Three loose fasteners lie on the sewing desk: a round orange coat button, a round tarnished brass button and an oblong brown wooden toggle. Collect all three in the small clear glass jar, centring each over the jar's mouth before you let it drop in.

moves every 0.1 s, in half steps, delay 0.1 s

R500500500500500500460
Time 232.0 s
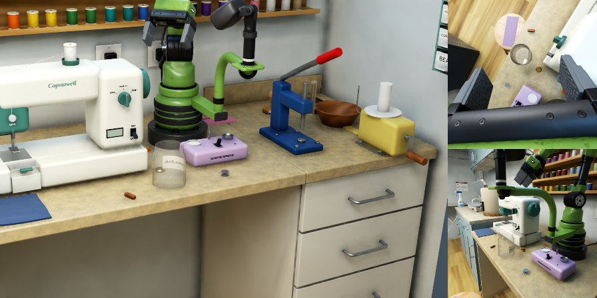C521 R470607704480577440408506538094

R495502494503504500460
R486506482504512501460
R477510468507520500474
R469514454508528499500
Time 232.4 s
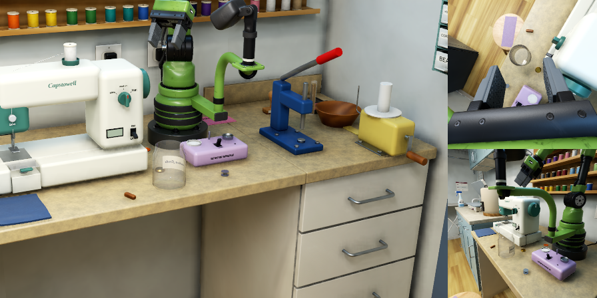C521 R468608702478578442409505542045

R464520445511534498500
R462524437511540498500
R463532432510544500500
R464538431510546500500
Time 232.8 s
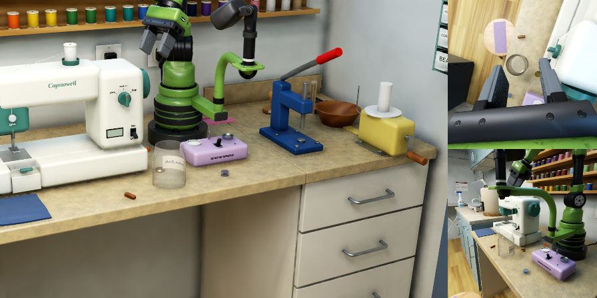C521 R462611693468582453420503559045

R468544433509546502500
R469548434508546503500
R474552438506546502500
R477558440505546504500
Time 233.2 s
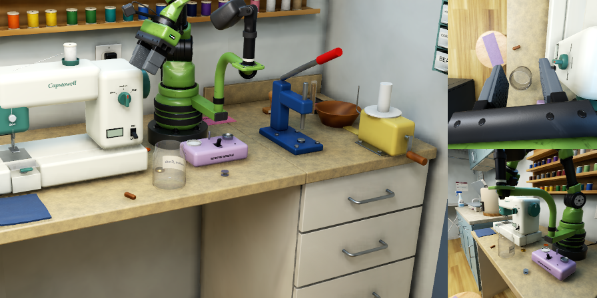C521 R457619681456584468439498579045

R482562444502548504500
R484568448502548504500
R486572452499546504500
R487578458499546504500
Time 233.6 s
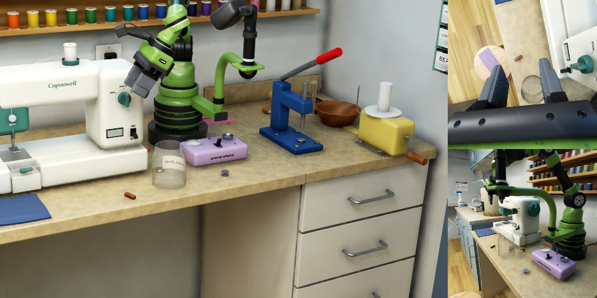C521 R453630672448584484464495593045

R490582463498546506500
R494586468498546506500
R498590473496546505500
R498596479495546506500
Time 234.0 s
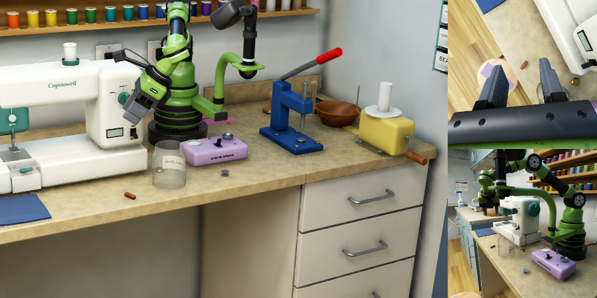C521 R451644666443582499491495599045

R501604486494546505500
R505614494492544507500
R506614499494538505500
R504610505496530505500
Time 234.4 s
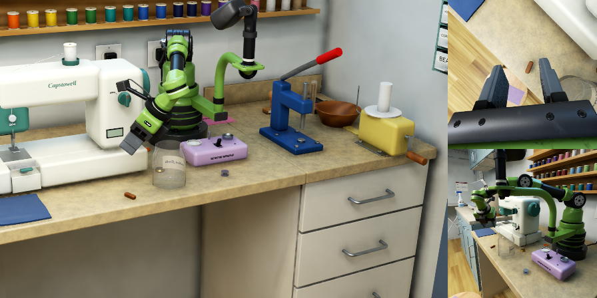C521 R452662663442580512518499598045

R501594508498522503500
R497578510499514502500
R497554508
hold
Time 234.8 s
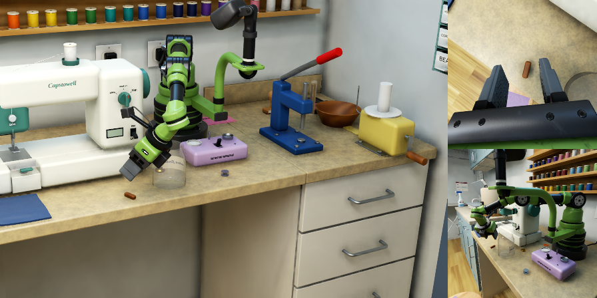C521 R452678665442579519531500595045

hold
R500502500500500500500
hold
hold
R492528504
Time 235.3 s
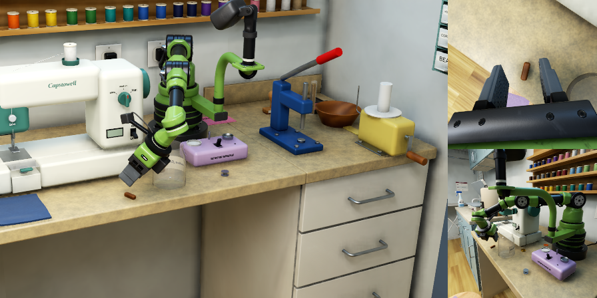C521 R451681665442579519531500595045

R484554508
R481564508
R484552505
R490530503
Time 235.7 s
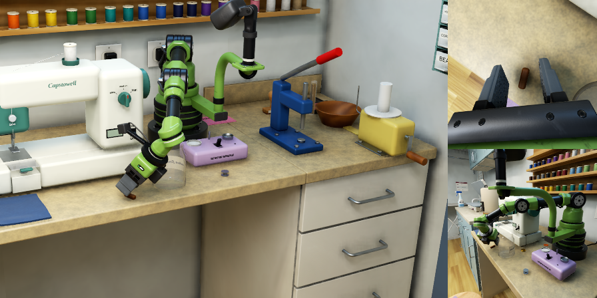C521 R449689666442579519531500595045

R494514501
hold
hold
R500500500
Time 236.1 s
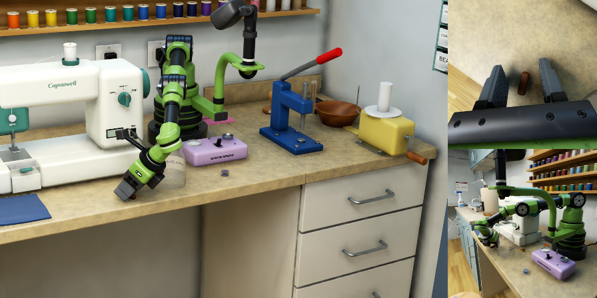C521 R448691666442579519531500595045

hold
R500500500500500500460
R500500500500500500460
R500500500502500501460
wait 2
R500500500500500500472
hold
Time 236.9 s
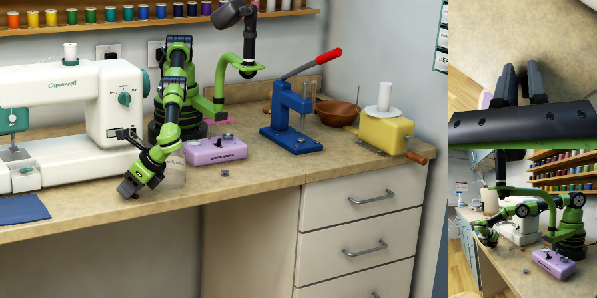C521 R448691666442579519531500595011

hold
hold
hold
R507482498
R512462497
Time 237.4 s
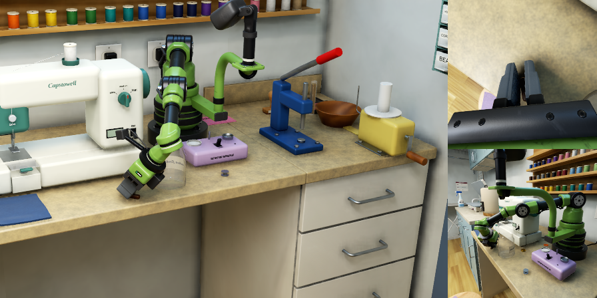C521 R448691666442579519531500595011

R519436492
R521420488500498497500
R517414480500486497500
R510416473499474494500
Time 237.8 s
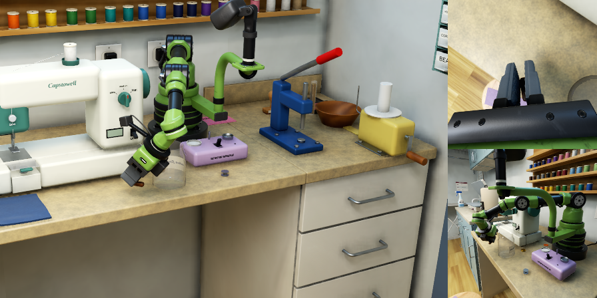C521 R451680665442579518530500595011

R506430469500462493500
R503444470500456490500
R502460474501454488500
R502470477501454488500
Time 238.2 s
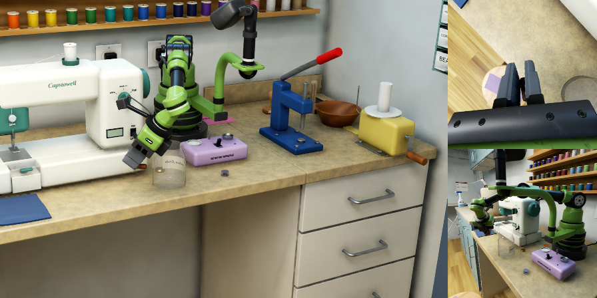C521 R452669660443582506509499600011

R504476481502454491500
R508478483502454491500
R508482486500452490500
R511484488500452490500
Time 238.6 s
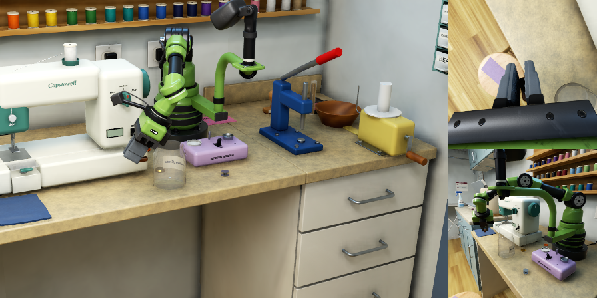C521 R453664656449585492481498598011

R512486491498452489500
R515486494498454489500
R515486496497454490500
R517486500497454490500
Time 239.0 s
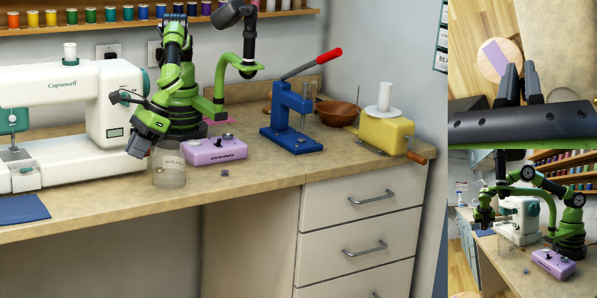C521 R455662655459588477454501589011

R519488504494454491500
R521488506494454491500
R523488510493454492500
R523488512492454494500
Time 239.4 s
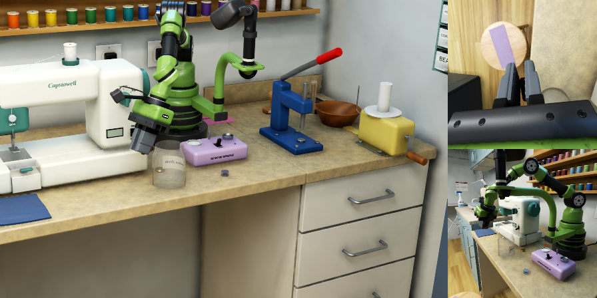C521 R459660655471589465431506573011

R525488516489454494500
R527488520486454495500
R528490526484454498500
R530490530484456501500
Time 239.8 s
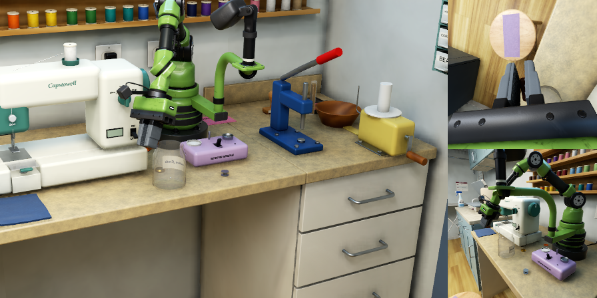C521 R463658658486587453415513550011

R527492530485460504500
R526494529486466502500
R524498531486470505500
R526500539484470508500
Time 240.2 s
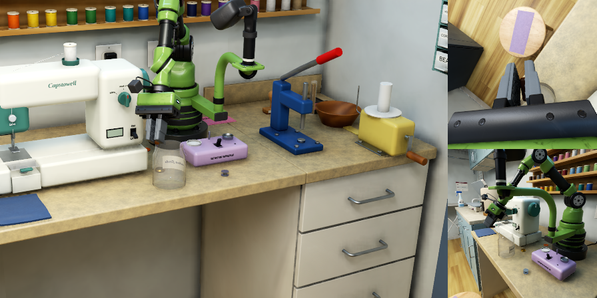C521 R467656663496582443405515528011

R527504550482468514500
R526510562482468517500
R522516567486468519500
R518522563491474518500
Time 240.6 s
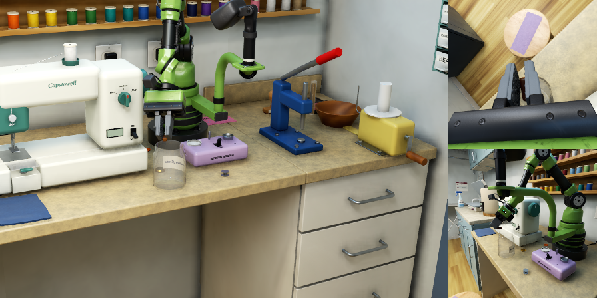C521 R472657672502576435401509508011

R512524557497478518500
R507518540
R503510522501492506500
hold
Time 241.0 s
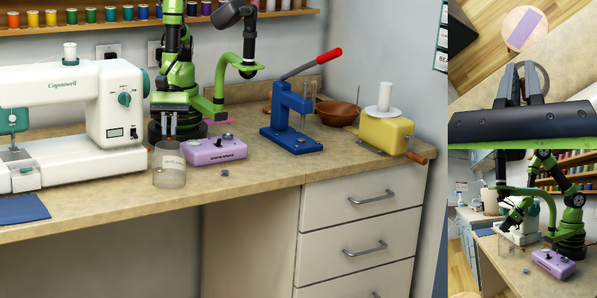C521 R474660681503574433400500497011

hold
hold
R501500498500500500524
hold
hold
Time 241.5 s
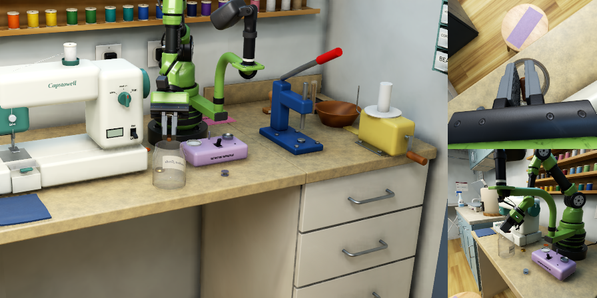C521 R474661681503574433400500495015

R500500500
hold
hold
R495496496500508497512
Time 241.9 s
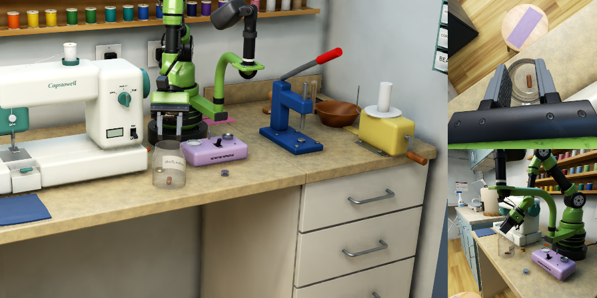C521 R474661681503574433400500495035

R493490492498516496500
R488484489495526494500
R486480489494532491500
R481476488494538488500
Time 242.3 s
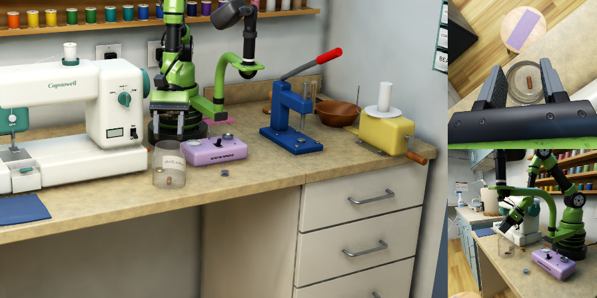C521 R473659680499573432400502503047

R480474490492542487500
R480472490491544486500
R480472490489544484500
R479472492489544484500
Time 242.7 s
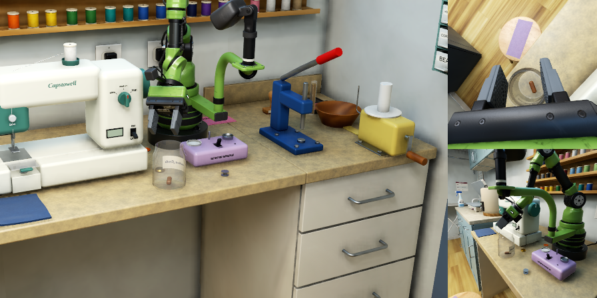C521 R470655679488571430404510526047

R479474494489544484500
R482474497490542483500
R481474498489542482500
R483474500489542482500
